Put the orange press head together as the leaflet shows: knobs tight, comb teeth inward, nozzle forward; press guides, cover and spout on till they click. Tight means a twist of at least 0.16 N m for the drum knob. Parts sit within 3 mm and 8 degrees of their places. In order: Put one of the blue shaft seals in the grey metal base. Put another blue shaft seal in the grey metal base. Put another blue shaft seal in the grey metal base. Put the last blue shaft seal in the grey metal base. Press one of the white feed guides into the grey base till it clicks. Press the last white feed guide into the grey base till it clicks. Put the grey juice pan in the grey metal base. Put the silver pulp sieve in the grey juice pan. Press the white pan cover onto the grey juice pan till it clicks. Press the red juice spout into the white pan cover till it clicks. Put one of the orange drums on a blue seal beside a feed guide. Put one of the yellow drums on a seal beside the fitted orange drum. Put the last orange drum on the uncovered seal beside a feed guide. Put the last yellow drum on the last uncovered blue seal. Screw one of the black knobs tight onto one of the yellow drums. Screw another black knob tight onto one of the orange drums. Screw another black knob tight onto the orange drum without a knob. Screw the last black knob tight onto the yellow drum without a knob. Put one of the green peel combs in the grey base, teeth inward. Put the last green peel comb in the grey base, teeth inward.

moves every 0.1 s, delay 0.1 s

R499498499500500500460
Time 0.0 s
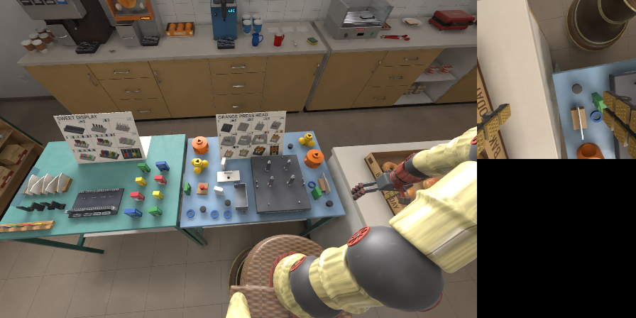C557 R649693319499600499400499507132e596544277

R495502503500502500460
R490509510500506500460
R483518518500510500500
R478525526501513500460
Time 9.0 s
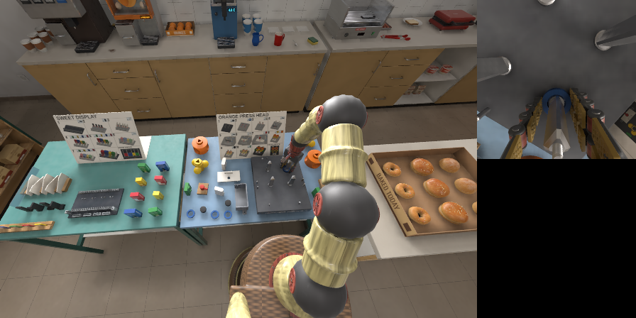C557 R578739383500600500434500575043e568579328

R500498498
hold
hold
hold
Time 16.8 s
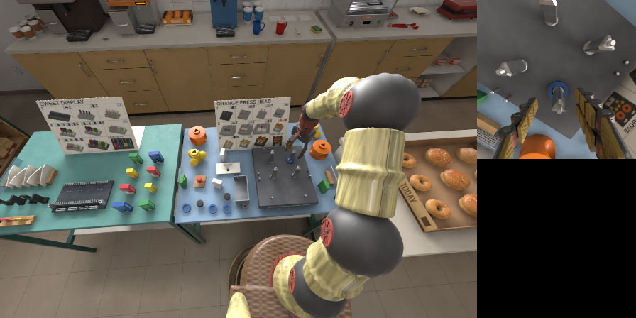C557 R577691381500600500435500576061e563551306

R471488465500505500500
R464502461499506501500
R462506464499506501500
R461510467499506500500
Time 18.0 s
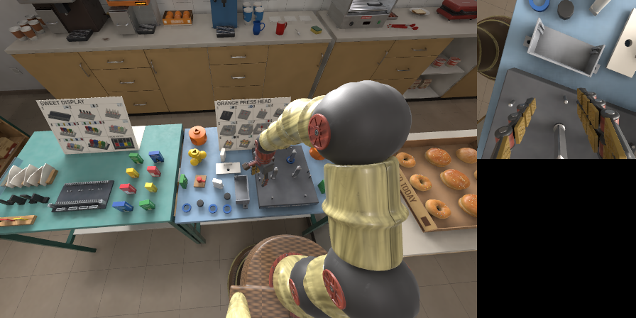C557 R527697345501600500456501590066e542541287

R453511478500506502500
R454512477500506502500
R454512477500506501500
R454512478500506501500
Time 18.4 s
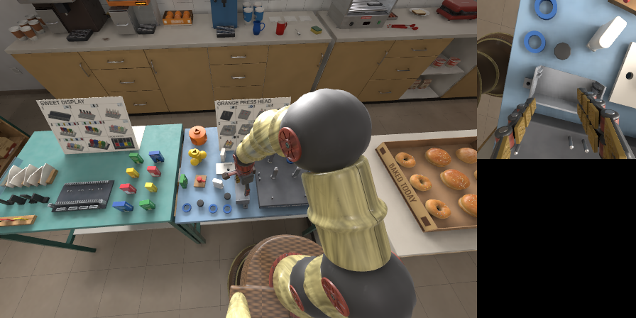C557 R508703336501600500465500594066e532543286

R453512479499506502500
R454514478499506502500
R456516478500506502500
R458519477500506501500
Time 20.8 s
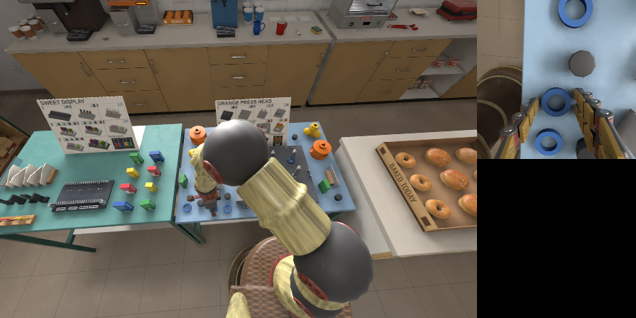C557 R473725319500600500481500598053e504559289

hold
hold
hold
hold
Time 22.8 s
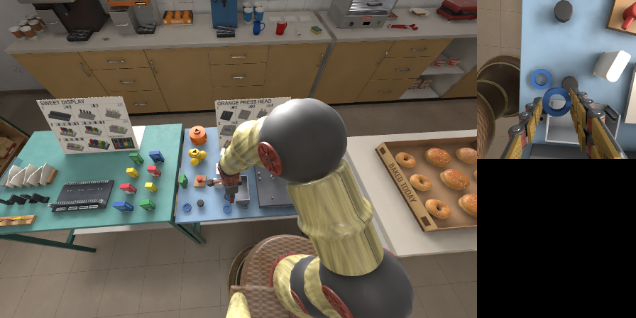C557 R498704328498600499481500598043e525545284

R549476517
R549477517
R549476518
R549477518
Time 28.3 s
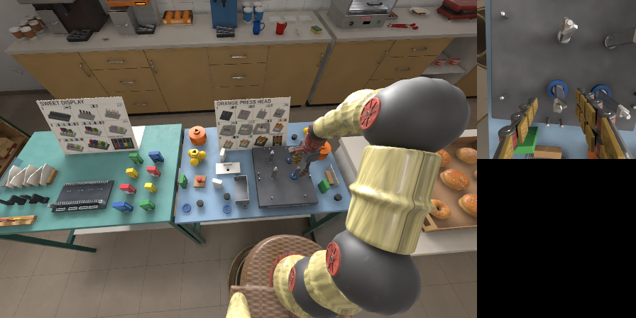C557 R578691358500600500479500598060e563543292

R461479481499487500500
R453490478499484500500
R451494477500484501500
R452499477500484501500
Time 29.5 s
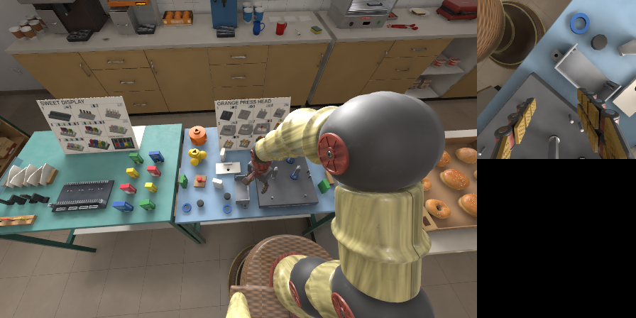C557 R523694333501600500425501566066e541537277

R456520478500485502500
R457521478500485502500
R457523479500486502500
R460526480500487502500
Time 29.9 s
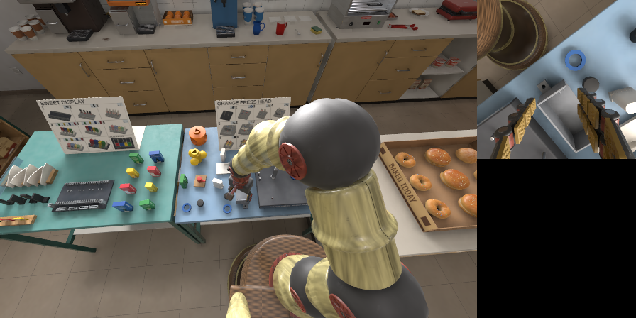C557 R505704325501600500412501548066e531542280

R465530481499488501500
R475528486500491501500
R485522491500494502500
R494512495
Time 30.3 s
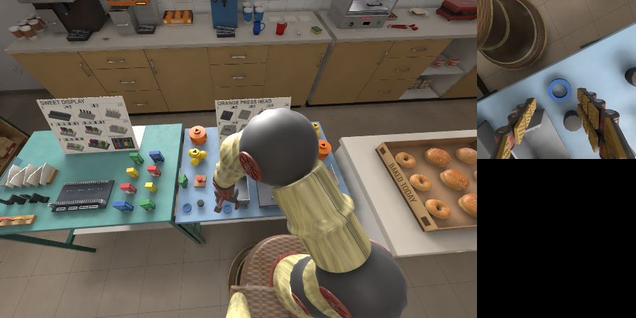C557 R492715319502600500406502534066e519549285

hold
hold
hold
R500507499
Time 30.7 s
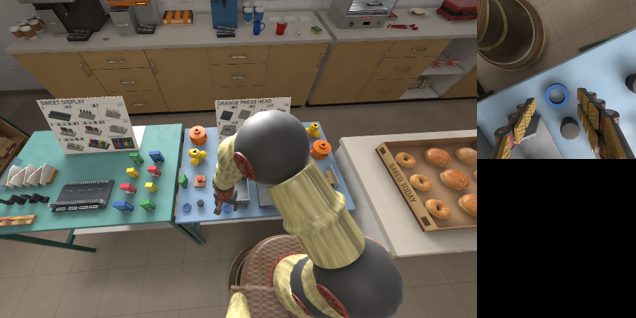C557 R491718318500600500405500532066e516551286

R499516499
R500518499
R500513500
R501506499
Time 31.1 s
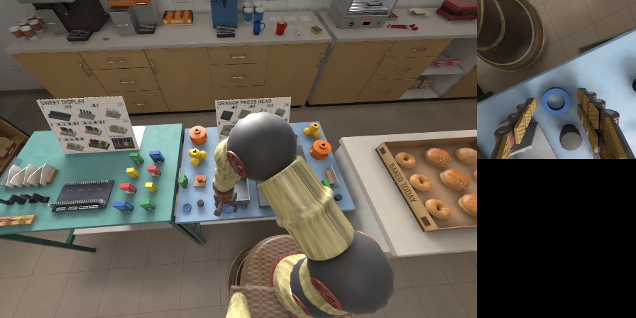C557 R491724318500600500405500533066e514555289

hold
hold
R501499499500500500470
hold
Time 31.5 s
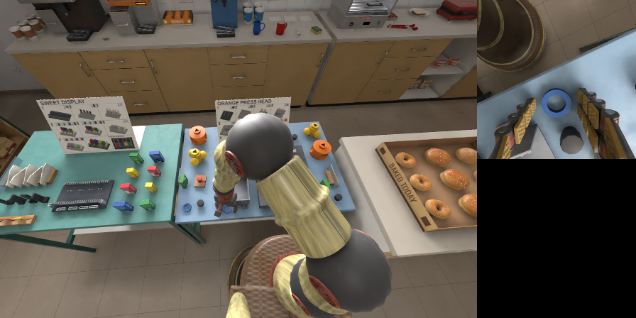C557 R491725318500600500405500532066e513557291

hold
hold
hold
hold
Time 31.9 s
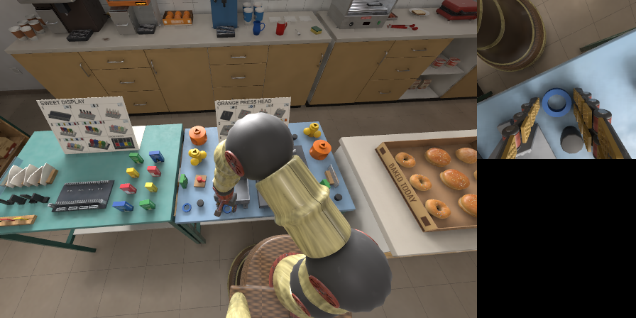C557 R491725318500600500405501532050e513557291

R500500499
hold
hold
hold
R501488499500500501490
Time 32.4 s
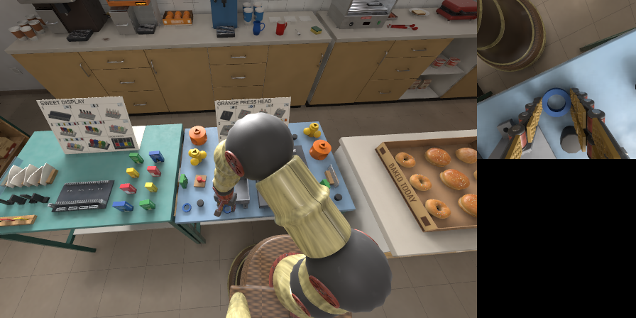C557 R490725318500600500405501533044e512557291

R502474500
R508460504
R516454508
R526457515
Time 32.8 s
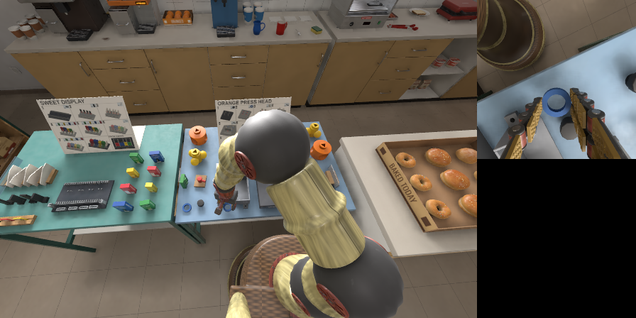C557 R492716319499600500405499532043e519550285

R535465522
R541473526
R543477528
R544478528501500498500
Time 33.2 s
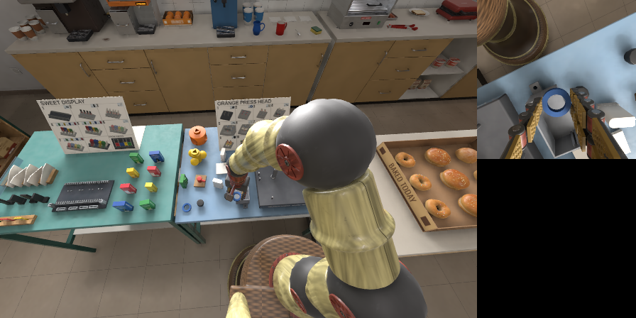C557 R505701328498600499405498533043e531541280

R544478528
R544477527
R544477527
R544478527
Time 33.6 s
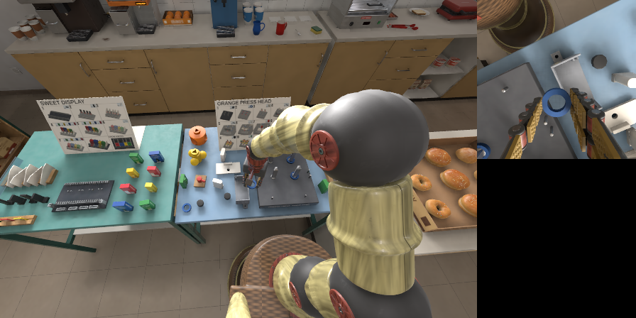C557 R522692339498600500405499532043e541538279

R544479528
R545482528
R543487528
R534498521
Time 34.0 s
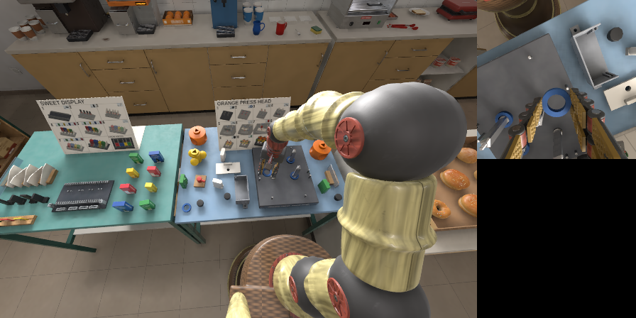C557 R540684351499600500405499532043e548537280

R522508513
R510508505
R504502500
hold
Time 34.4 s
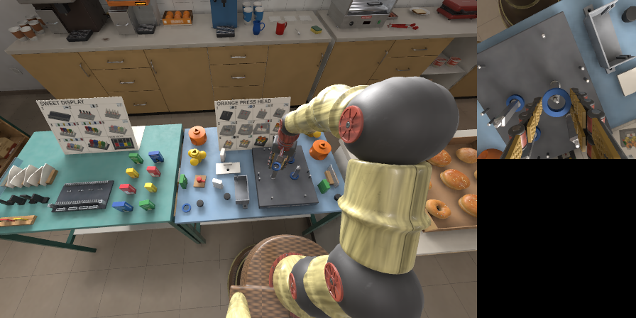C557 R550685357499600499405499533043e551539285

hold
hold
hold
R502510501
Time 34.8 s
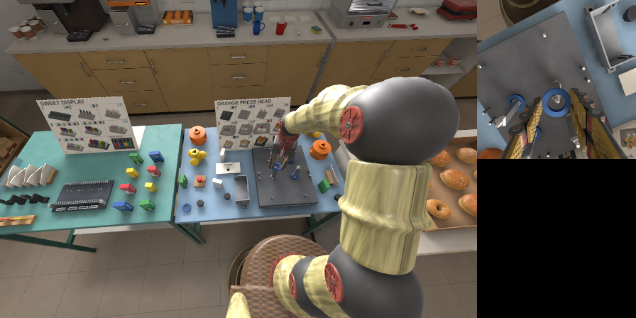C557 R550685357500600500405500532043e551539285

R502521501499500500500
R502530501
R501532501
R501534498
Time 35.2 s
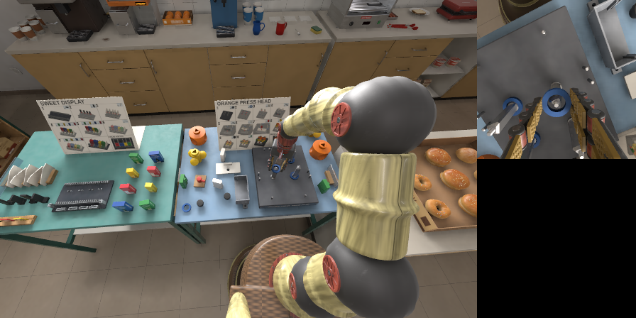C557 R551693358500600498405500533043e551543292

R501534497
R501529498
R501524499
R501517499
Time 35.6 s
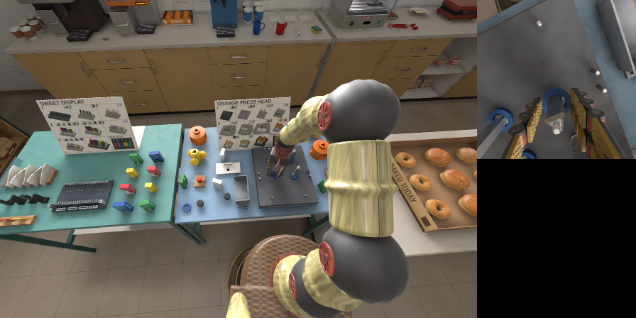C557 R551708357500600498405500533043e551550301

R501512498
R501506499
hold
R501500499500500500500
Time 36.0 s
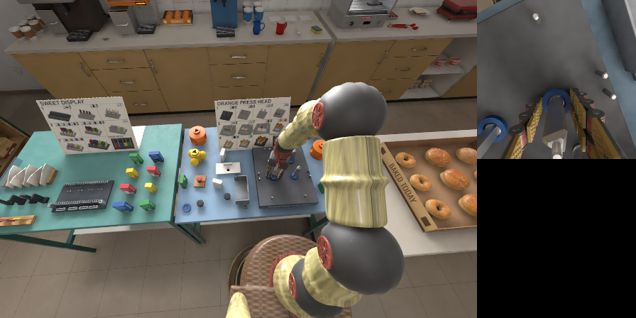C557 R551714357500600499405500533043e551554304

hold
hold
R501500500500500500517
hold
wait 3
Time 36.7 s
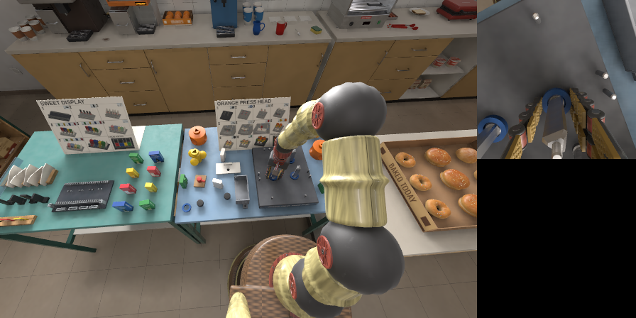C557 R551714358500600499405500532043e551554305

R501499500
hold
hold
hold
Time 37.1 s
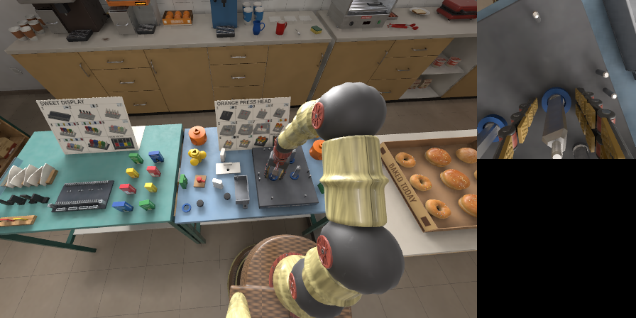C557 R551714358500600499405500532060e551554305

hold
hold
R501498498
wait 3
R500487497500500500506
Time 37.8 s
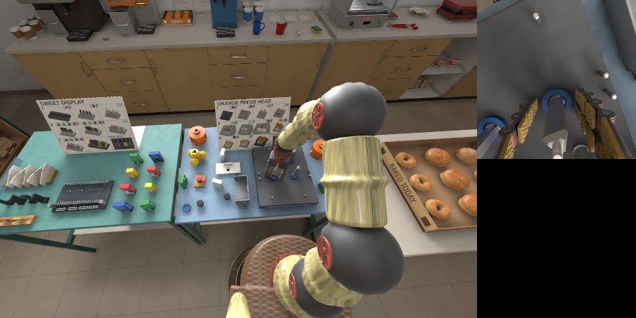C557 R551714357500600499405500532060e551554304

R498477491500498500500
R494476476500495500500
R489483460500491500500
R484489452500488500500
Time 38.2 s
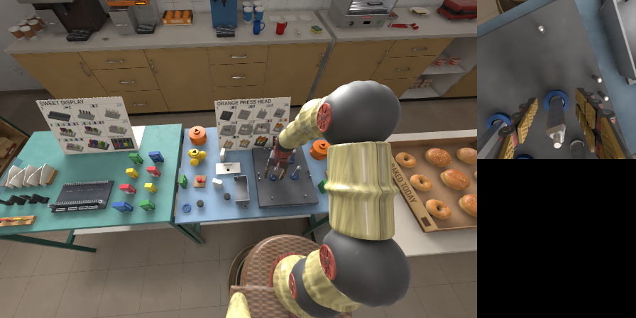C557 R550707353500600499404500529060e550548297

R480493452500487500500
R476496454499486500500e489489479
R472498456499484501500
R467499461499483501500
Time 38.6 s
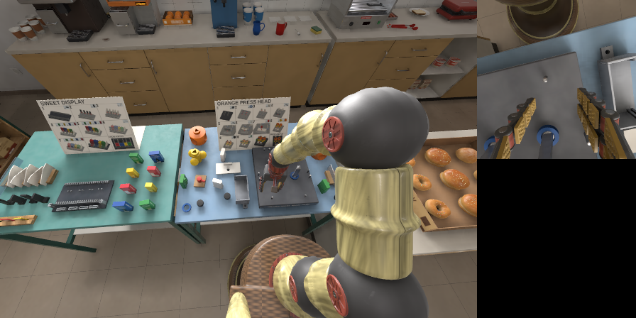C557 R541704334501600500401501511066e546542285

R463500465499482501500
R459501473499482501500
R456502479499482501500
R453503487500482501500
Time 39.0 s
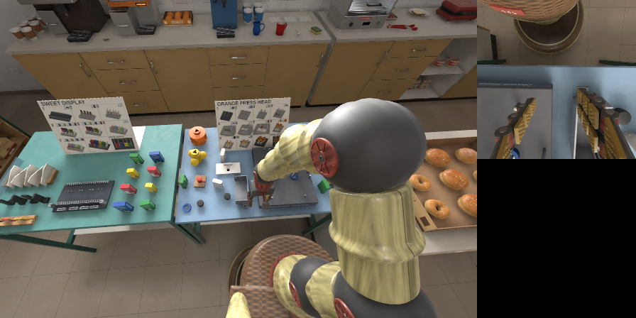C557 R526705320501600500401501485066e539540278

R451502492500482501500
R449502497499482502500
R448502500499481502500
R447503503499481502500
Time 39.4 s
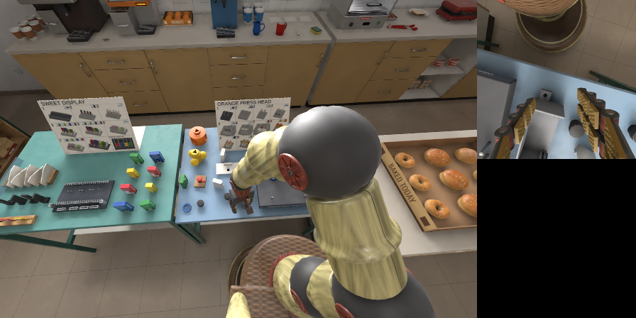C557 R505706316502600500409502460066e529542278

R447503505500482501500
R447504507500483501500
R447506508500483502500
R448507508500482502500
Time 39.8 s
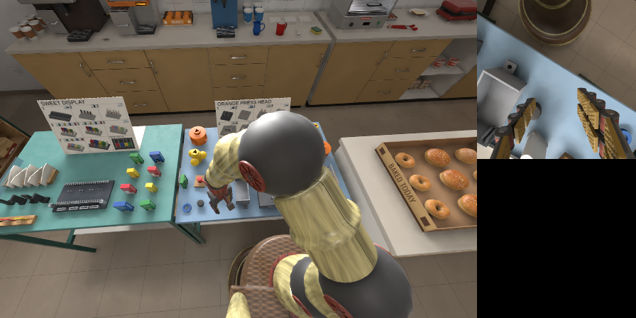C557 R483708318502600500423502437066e516547281

R448507507500482502500
R448506505500482501500
R448506502500482501500
R449508498500482501500
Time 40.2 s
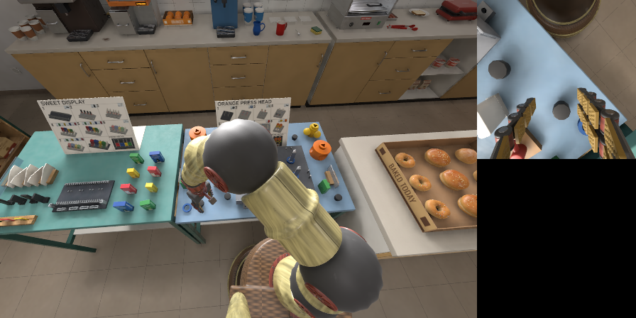C557 R462712322501600500442501419066e504554284

R453509495500483502500
R463510494500486502500
R475510495500490501500
R488506497500495501500
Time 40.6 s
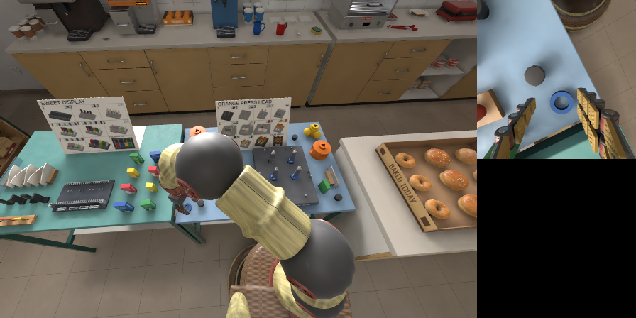C557 R443716320501600500463500407066e493561284

hold
R501498499
hold
R500500499
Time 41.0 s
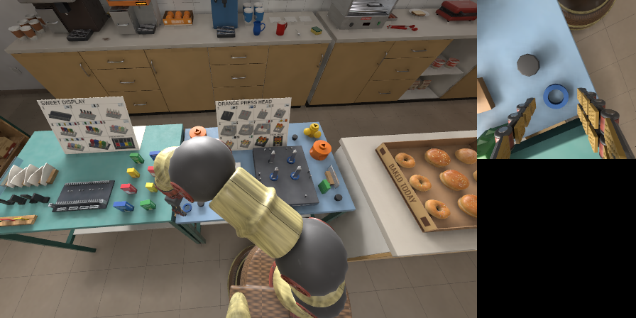C557 R439718320500600500467500406066e490563284

R500507500
R501515500500500501500
R501517500
R501512500
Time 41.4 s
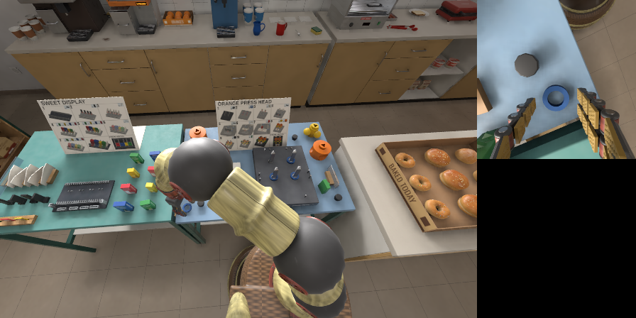C557 R439722320500600500467500406066e489566286

R501506499
hold
hold
R501498499501500500470
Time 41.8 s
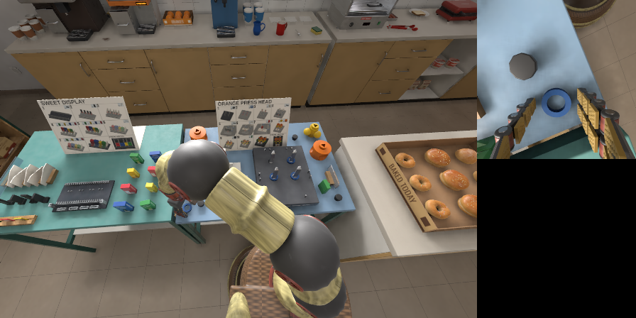C557 R439726320500600500467500406066e487568287

hold
hold
hold
hold
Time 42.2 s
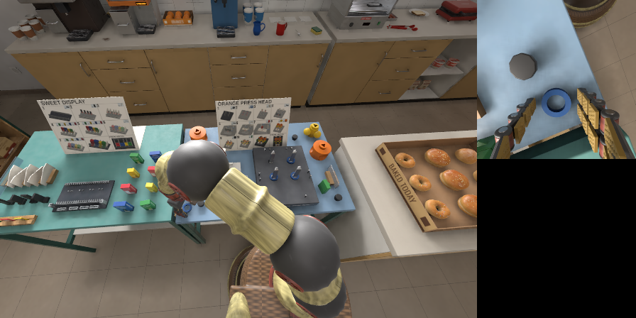C557 R439726320500600501467500406066e487568286

hold
hold
hold
hold
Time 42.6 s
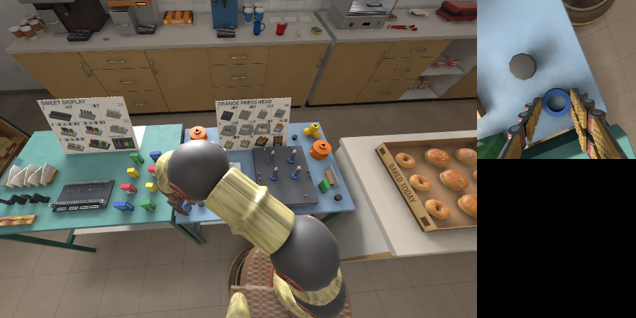C557 R439726320500600500467500406044e487568287

hold
hold
R501499500500500500490
hold
hold
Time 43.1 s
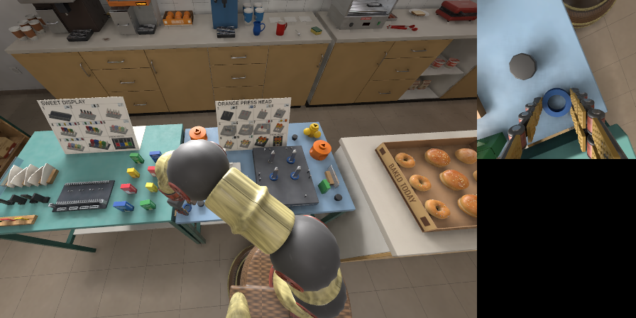C557 R439726320500600500467500406044e487568287

hold
hold
hold
R502487500
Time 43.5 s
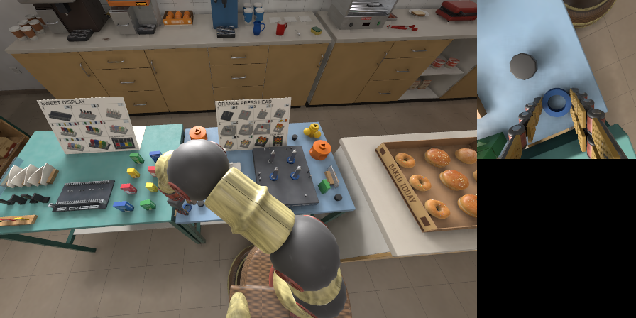C557 R439726320500600500467500406043e487568287

R505475502
R517467509
R532468515
R542472522
